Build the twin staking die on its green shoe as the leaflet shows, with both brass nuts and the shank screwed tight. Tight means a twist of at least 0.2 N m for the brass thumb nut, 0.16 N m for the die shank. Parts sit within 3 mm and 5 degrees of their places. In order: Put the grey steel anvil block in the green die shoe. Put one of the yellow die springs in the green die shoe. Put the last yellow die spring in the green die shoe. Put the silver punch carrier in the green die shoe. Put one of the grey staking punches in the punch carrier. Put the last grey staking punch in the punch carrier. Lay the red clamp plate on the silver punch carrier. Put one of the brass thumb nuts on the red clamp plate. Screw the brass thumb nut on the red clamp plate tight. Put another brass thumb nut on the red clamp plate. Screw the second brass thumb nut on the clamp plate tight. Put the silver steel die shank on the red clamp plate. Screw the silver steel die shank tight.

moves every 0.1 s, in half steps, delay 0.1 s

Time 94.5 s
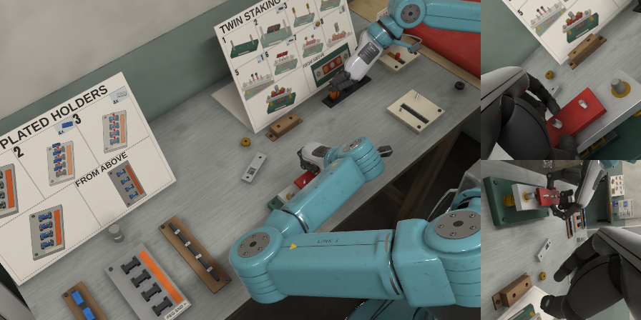C554 R551711457454584528449501414012t515527624i515566625m507543574e654673457 L537733404500600504565503424019t516477607i517431609m506455563e504683328

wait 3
L500502500t500491496i502510496
Lt500498500i500502500
Lt500501500i500499500
L498502501t500502500i500498500
Lt500503500i500498500
Lt500503500i500498500
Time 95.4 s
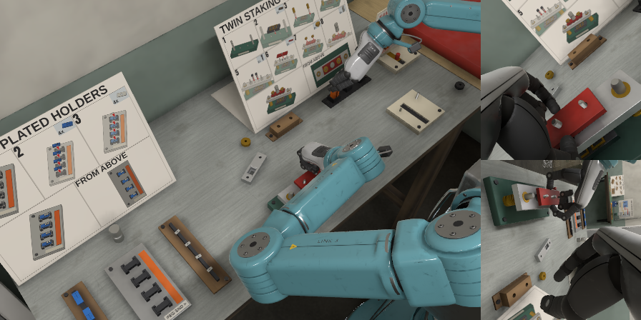C554 R551711456454584528449501414012t515527624i515566625m507543574e654673457 L537733404500600504565503424022t516479607i517429609m506455563e504683328

Lt497506500i499494499m500501503
R504504494497502499500t500495500i500506500 L500492500t499504500i499495499m500502507
R515512482493510498500t500489500i500511500 L499472498t500501500m500502507
R527526469487520500500t500488500i500511500 L483454495501502502500m500501507
R540542453481530505500t500492500 L452448492505502507500t501498499m500500505
R551558441476538509500i500503500 L420450487516504513500
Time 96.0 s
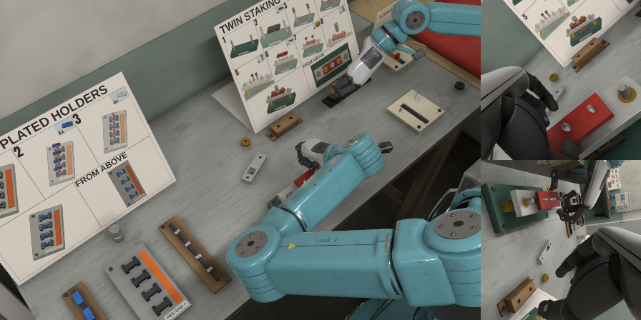C554 R554713453456586527443497418025t515519624i515575625m507543574e658674456 L535728404500600504565504424027t515483607i516424608m506457570e503681327

R558568432473542508500 L401456481531508525500
R558570427469544497500 L392460478540510532500e474460390
R555570429463544480500 L390466479544510537500m500500501e487462390
R546566440460546466500 L388468480539510537500e496462403
R538560452460548455500 L388472480524510531500
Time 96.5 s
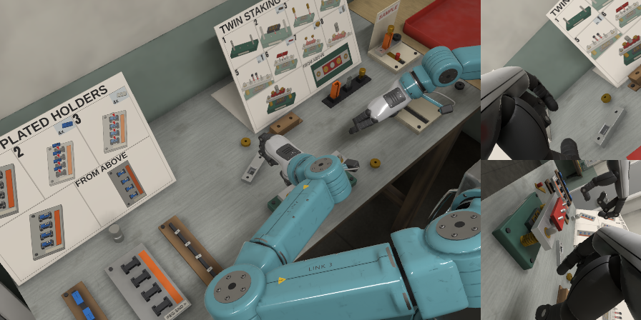C554 R569731435467593519417481448030t515515624i515578625m507543574e675685448 L509716401479592531555538426026t516482606i516424608m506457574e496671304

R528550462467544457500 L385476483509508524500
R518536474478532470500 L384478486494506517500
R512524485490520485500 L391480487485504512500
R506512493 L407486490483504511500
R501504497499502498500 L427496493489504510500
